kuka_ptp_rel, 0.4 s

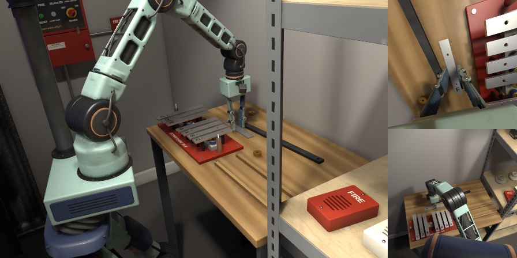R joints -31 39 -5 93 5 48 101, 506 246 24, 0 0 -100, -98 -22 0, 24. Torso joints 336. Base. Camera 109 -840 577, 19 88 -44, 96 -25 -10

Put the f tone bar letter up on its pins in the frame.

PTP_REL {A1 -0.12, A2 -5.56, A3 0.80, A4 -0.12, A5 -1.33, A6 5.58, A7 -3.77}
GRIP(16.3)
